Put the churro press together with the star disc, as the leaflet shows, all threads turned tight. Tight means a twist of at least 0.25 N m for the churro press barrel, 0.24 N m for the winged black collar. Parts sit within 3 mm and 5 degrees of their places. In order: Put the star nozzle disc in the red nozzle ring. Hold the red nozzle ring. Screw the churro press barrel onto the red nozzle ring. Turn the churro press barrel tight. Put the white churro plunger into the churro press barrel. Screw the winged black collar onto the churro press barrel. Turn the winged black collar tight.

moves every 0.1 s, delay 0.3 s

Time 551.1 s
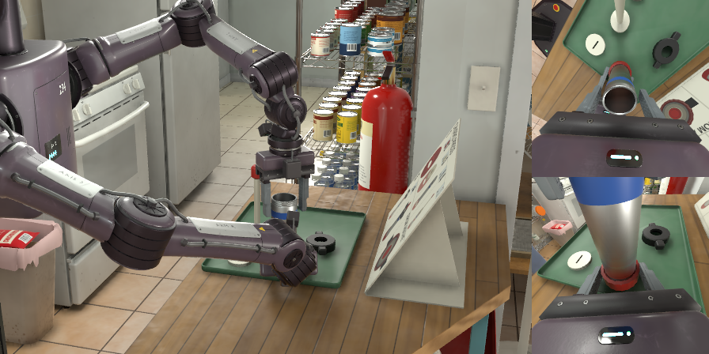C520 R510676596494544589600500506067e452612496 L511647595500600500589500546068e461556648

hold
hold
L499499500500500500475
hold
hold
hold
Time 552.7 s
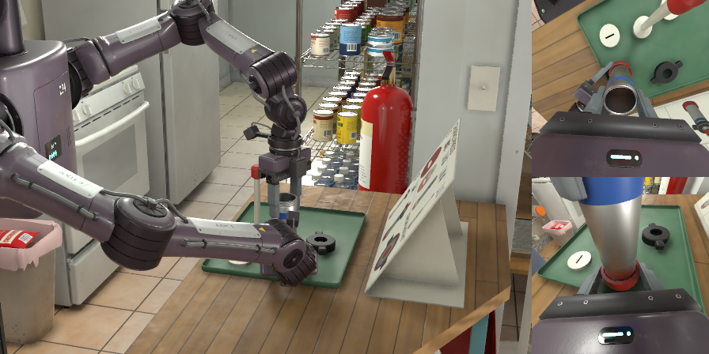C520 R510676596494544589600500506067e452612496 L510647595500600500575500566052e461555647

L499500500500555499500e501498495
L500500500501555499500e503504497
L500500500500555499500
L500500500500556499500e501501498
L500500500500553499500
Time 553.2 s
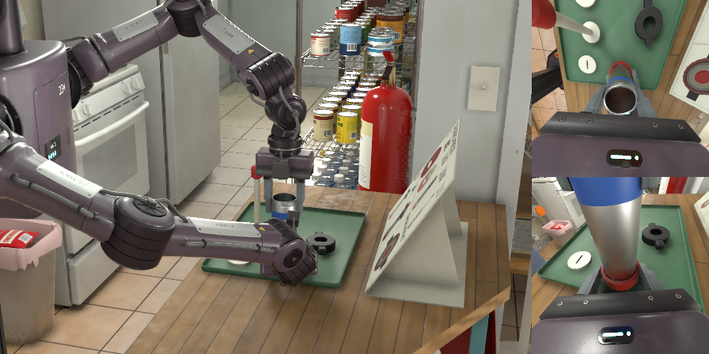C520 R510676596494545589600500506067e452612496 L510647595499600500594501466052e460550645

L500500500500539499500e502502498
L500500499500526499500
L500500499500520499500e502503498
L500499499500518499500
L500499500500518499500
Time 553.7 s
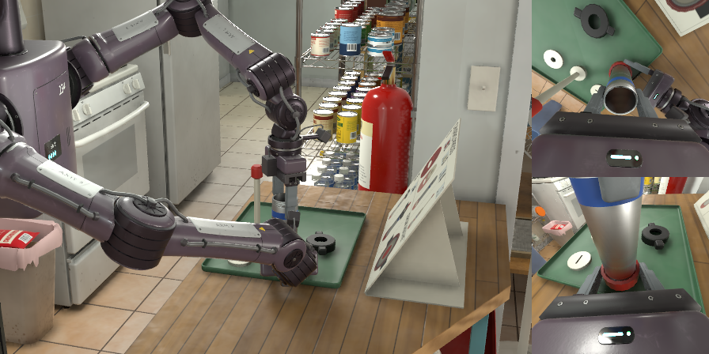C520 R511676596494544589600501506067e452612496 L510647595499600500532500405052e460550645

L500499499500518499500e501502499
L500500499500518499500e503506500
L500499499500519499500
L500499499500518499500
L500499499500518499500
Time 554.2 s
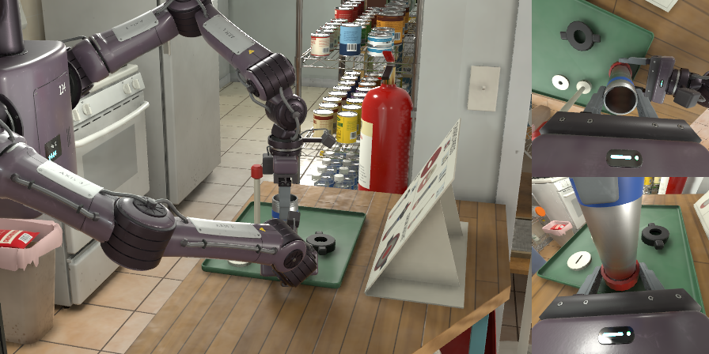C520 R511676596494544590600501506067e452612496 L510647595499600500496500400052e460550645

L500499499500519499500e501502498
L500499499499518499500e502506501
L500499499499518499500
L500499499500518499500
L500499498500518499500
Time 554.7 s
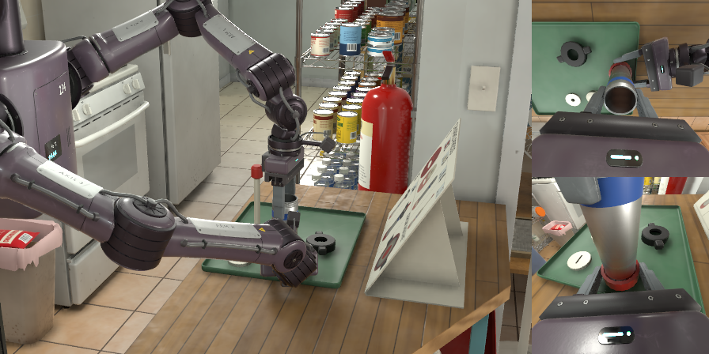C520 R511676596494544590600500506067e452612496 L510647596499600500461500408052e460550644

L500499498500518499500e502502498
L499499499499519499500e503507501
L499499499499521499500
L500499499499534499500e502501497
L500499498500548499500e502501496
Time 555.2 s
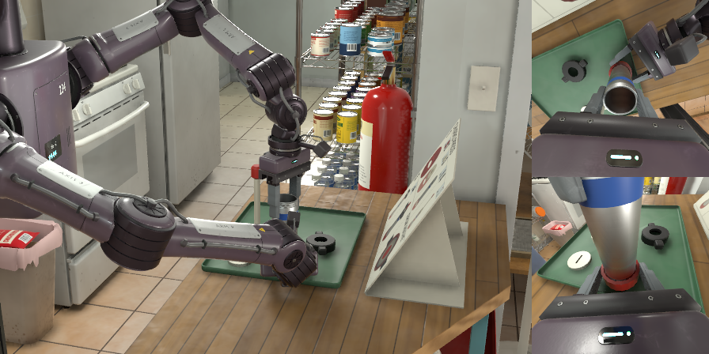C520 R511676596494544590600500506067e452612496 L510647595499600501432500427052e460550644

L499500498500554499500e502503498
L499500498499556499500
L499500499499556500500e502503498
L499499498500552500516
L499499498499532500500
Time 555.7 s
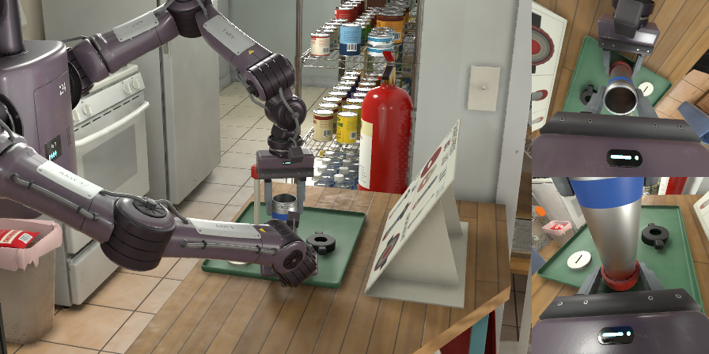C520 R511676596495544590600500506067e452612496 L510647596500600501400500499052e460551645

L499499499499511500500
hold
L498499499
hold
L498500499500496500500
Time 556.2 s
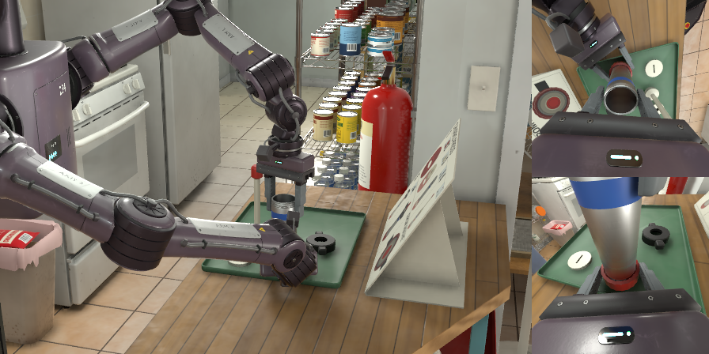C520 R510676596494544589600500506067e452612496 L511647595500600500418500557065e460549644

L499500499500476500500
L499499500500455500500
L498499500500446500500
L498499500500444500500
L498499500500444500500
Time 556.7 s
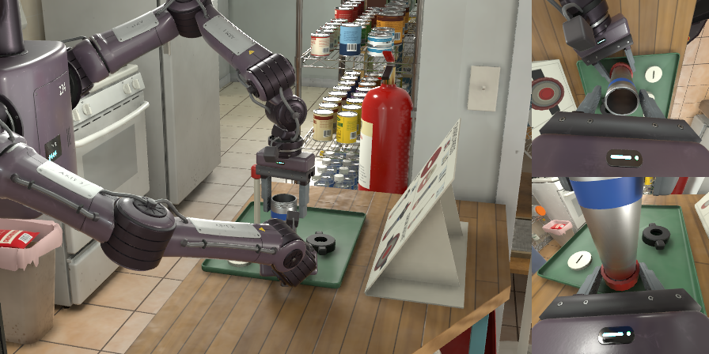C520 R510676596494544589600500506067e452612496 L511648595500600500406500534068e460551645

L499500500500445500500e503507499
L499500499500445500500e503502495
L498499499501444500500
L498499499500444500500e502502497
L499499499500447500500
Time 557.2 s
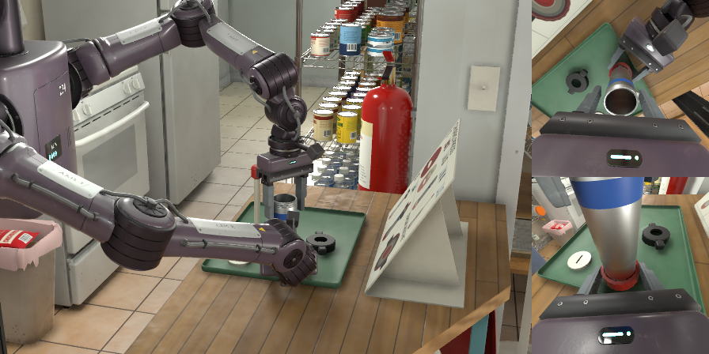C520 R510676596494544589600500506067e452612496 L511648596500600500425500434068e461557648

L498498499500461500500e502499495
L498499500500475500500e501497495
L499499499500480500500
L499500499500481500500
L499500500500482500500
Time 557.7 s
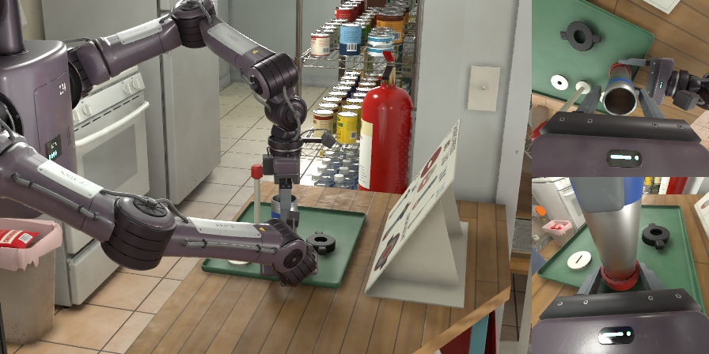C520 R510676596494544589600500506067e452612496 L510647595500600500505500400068e462557648

L498499500500480500500e501500497
L498499500500466500500e501497495
L498499499500455500500
L498499499500462500500e502500496
L499499499500474500500e501495493
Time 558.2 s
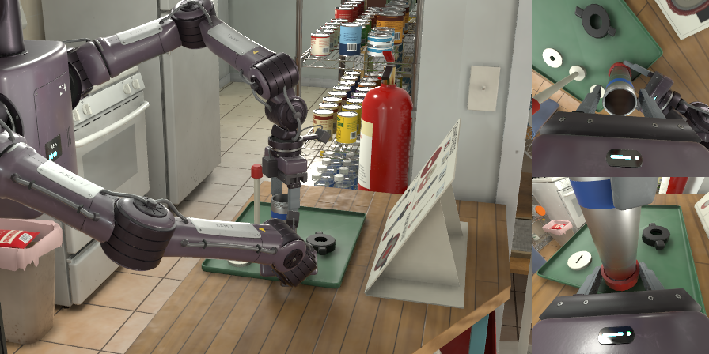C520 R510676596494544589600500506067e452612496 L510648596500600500545500411068e462557648

L499499499500480500500
L498499500501482500500
L498499500501482500500
L499499499500479500500e502502497
L499499499500466500500e501498496
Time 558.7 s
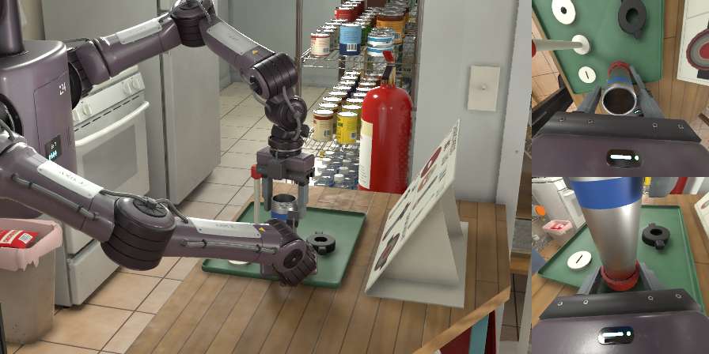C520 R510676596494544589600500506067e452612496 L510648595500600500587500451068e461556648

L498499499500452500500e501500497
L498499499500446500500e501500497
L499499500500445500500e501501498
L499499500500444500500e502501496
L498500500500448500500
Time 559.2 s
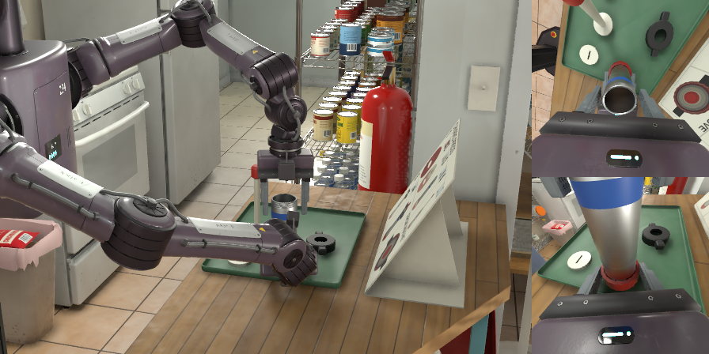C520 R510676596494544589600500506067e452612496 L510648595500600500599500515068e462557648

L498499499500468500500
hold
hold
hold
L499499500500500500476
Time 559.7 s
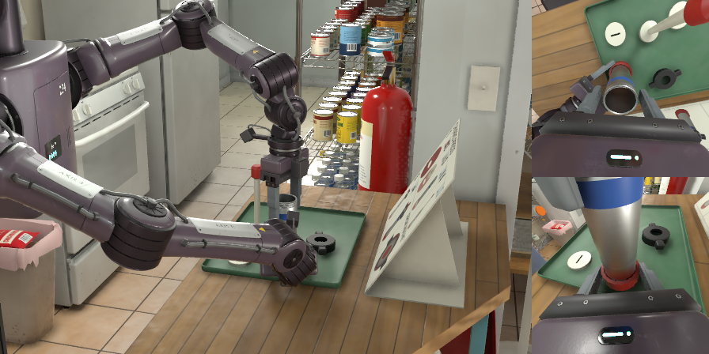C520 R510676596494544589600500506067e452612496 L510647595500600500556500583068e462558648

hold
hold
hold
hold
hold
L498500500500513500500
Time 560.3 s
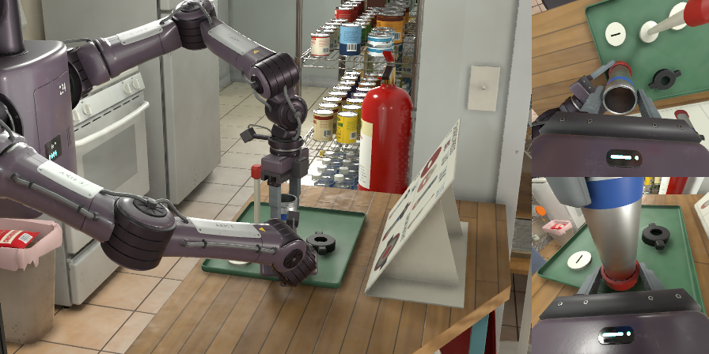C520 R510676596494544589600500506067e452612496 L511647595500600500556501583053e462558648

L498500500500536499500e500492493
L498500500501552499500
L499500500501557499500
L499500500501557499500e499489490
L499500500500557499500
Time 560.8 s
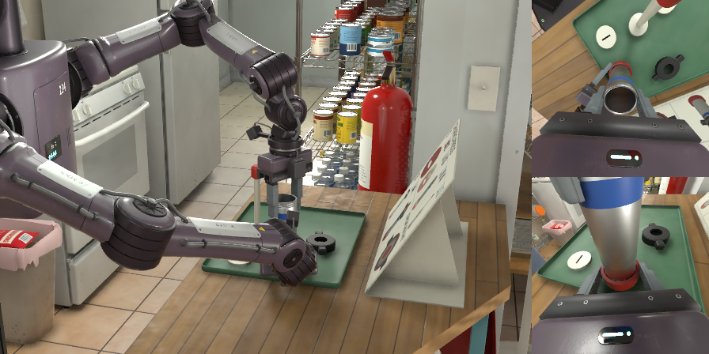C520 R510676596495545589600500506067e452612496 L510647595500600499582501557052e461556648

L499500500500557499500e500495494
L500500500500557499500e502500496
L500500500500558499500e502502497
L500500500500558499500e502503498
L500500500500557499500
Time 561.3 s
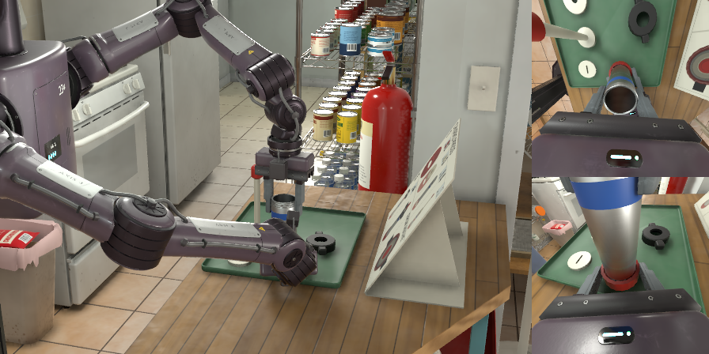C520 R510676596494545589600500506067e452612496 L510648595499600500588501453052e460551645

L500500500500557499500e502502498
L500500499500548499500
L500500499500533499500e502504498
L500500499500523499500e503508501
L500500499499519499500
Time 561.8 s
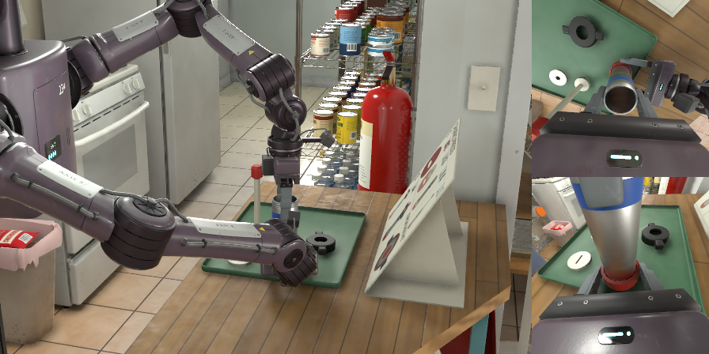C520 R511676596494544589600501506067e452612496 L510648596499600500499500400052e460551645

L500500499499518499500
L500500499500519499500
L500500499500519499500
L500500499500518499500e503505499
L500500499500519499500
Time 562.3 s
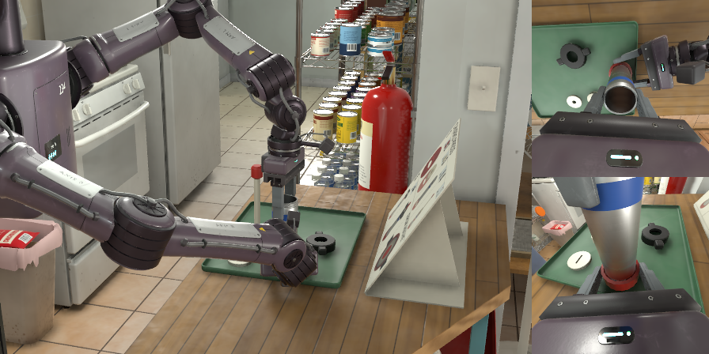C520 R511676596495544589600500506067e452612496 L510648596499600500457500410052e460551645

L500500499499519499500
L500500499500519499500
L500500498500519499500
L499500498500527500500e502505499
L499500498500543500500e503507499
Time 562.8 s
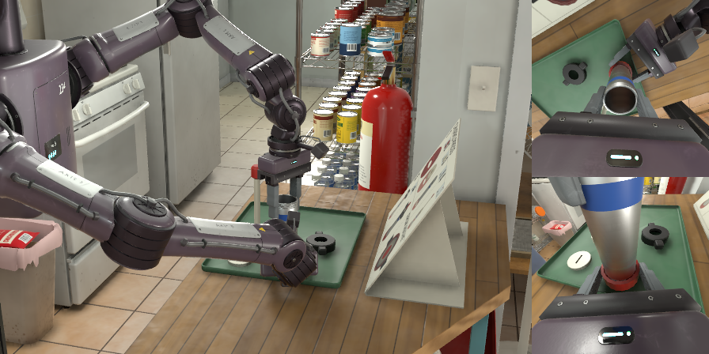C520 R511676596495544589600500506067e452612496 L510648596500600500428500431052e460551645

L499500499499550500500e502504499
L499500499499547500500
L499500498500540500500e502503498
L498500498500532500500
L499500499499524500500
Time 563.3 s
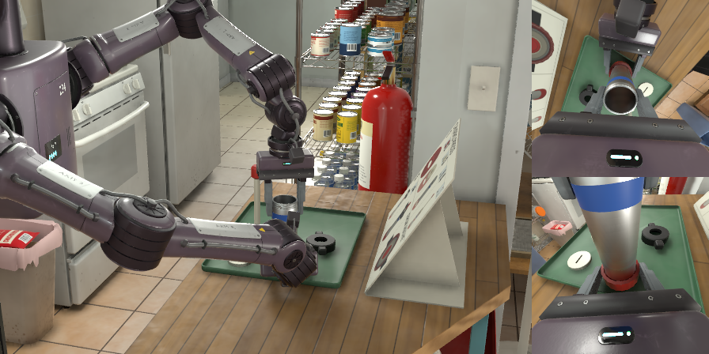C520 R511676596495544589600500506067e452612496 L510648596500600500400500495052e460551645

L499500499499517500500
L498500498500512500500
L498499498500510500500
L498500498500508500500
hold
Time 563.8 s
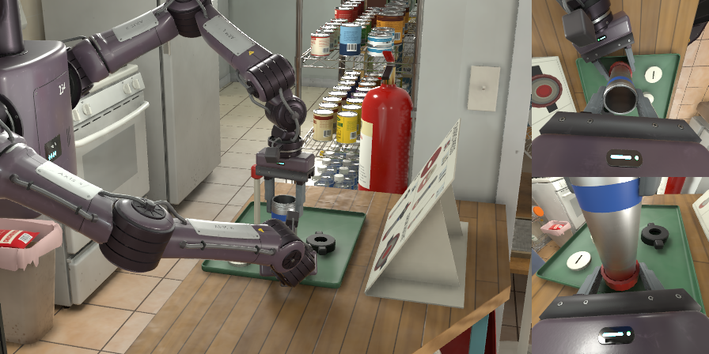C520 R510676596496544589600500505067e452613495 L511648596500600500409500541052e460551645

R498499499500500500500 L498499500500499500500
hold
hold
hold
hold
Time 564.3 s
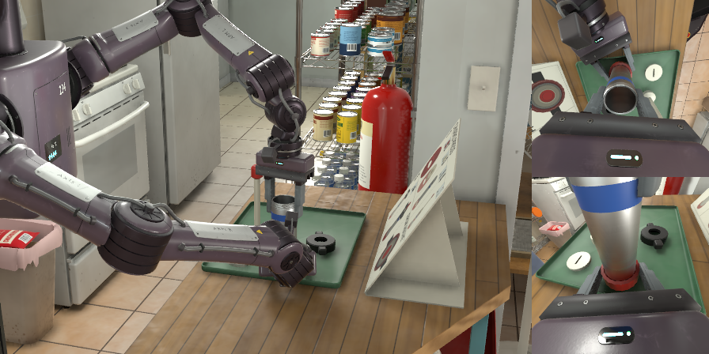C520 R510676596497544590600500504067e451613494 L510648596500600500411500546052e460550645

L499499500500500500516
hold
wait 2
L499499499
hold
L498496499500498500500
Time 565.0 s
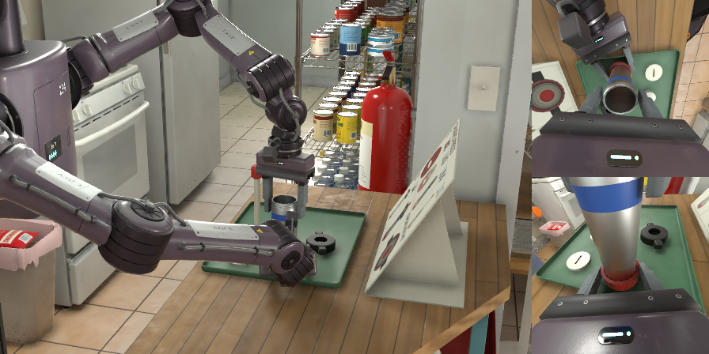C520 R511676596497544590600500504067e451613495 L511648596500600500411500546068e460550645

L498485499500494500500
L498473501500489499500
L496462504498482497500
L493459508494477495492
L490466516490476491500
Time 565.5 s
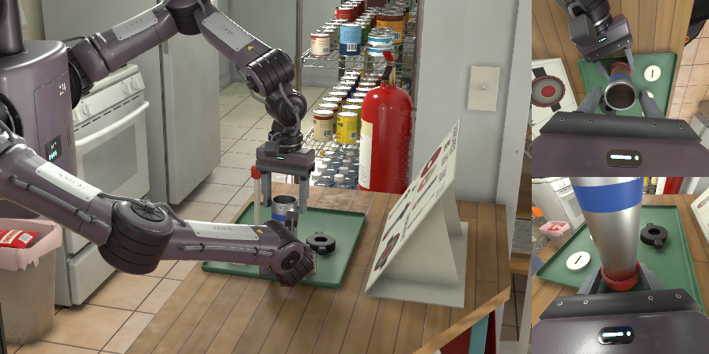C520 R511676596497544590600500504067e451613495 L511644596500600500408500540068e459549645

L488474523486476489500
L486477527483475489500
L485481529482476490500
L484487529481477491500
L483494528480477492500
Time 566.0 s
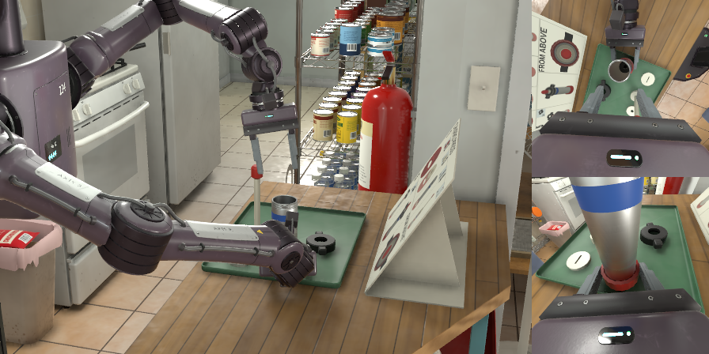C520 R511676596497544590600500504067e451613495 L506625604518597485402517495060e446547666

L482504526478478493500
L482512523477479494500
L481517522476480495500
L482518520477483496500
L485515515482487497500
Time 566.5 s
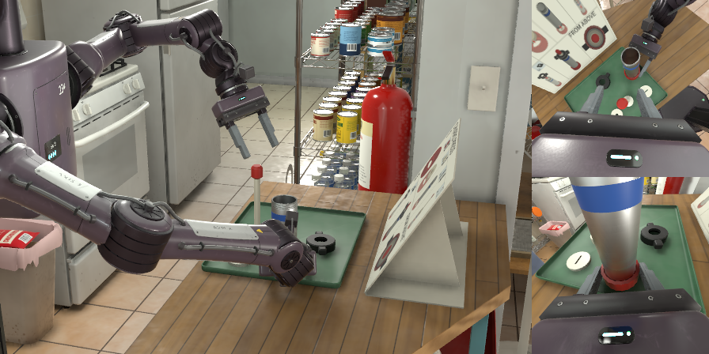C520 R510676596497544590600500504067e451613495 L498623620544581462418519446060e415572694

L490511510488491498500
L495505504494496499500
hold
hold
L503505495
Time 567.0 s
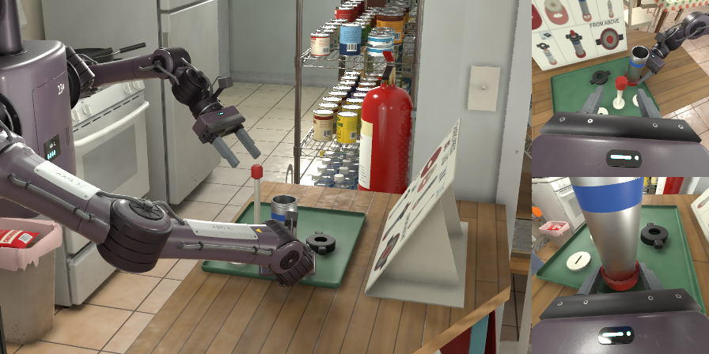C520 R510676596497544590600500504067e451613495 L491631629560564451436501423060e383599694

L508510491
L511511489
L511510489500500500500e520480506
L510507490e520480505
L508504491e516485504
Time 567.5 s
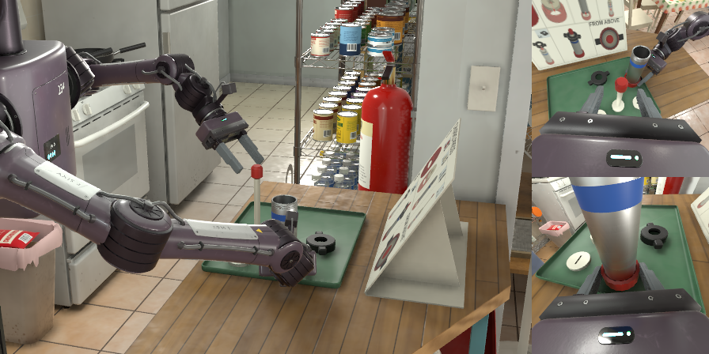C520 R510676596497544590600500504067e451613495 L493634626560563451436501423060e385598694

L504502494
hold
hold
L498498499500500500460
L498498499500500500460
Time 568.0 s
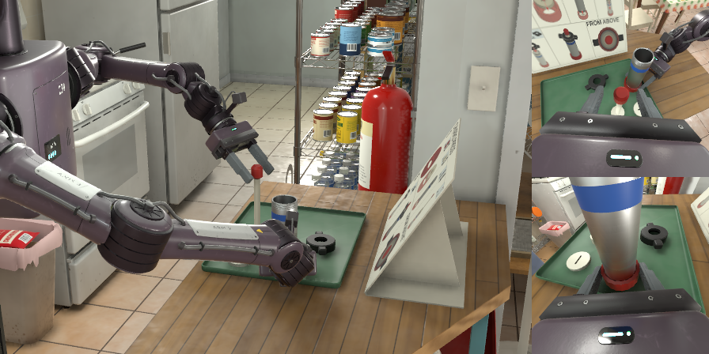C520 R511676596497544590600500504067e451613495 L498637622559563451436501423060e393590696

L499499499500500500460
hold
L498499499500500500464
hold
hold
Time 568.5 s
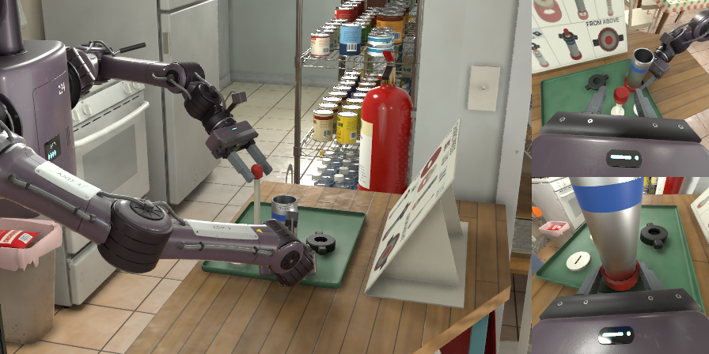C520 R511676596497544590600500504067e451613495 L498637622559563451436500423043e393590696

hold
hold
hold
L499485499
L500471498
L504459493500498500500
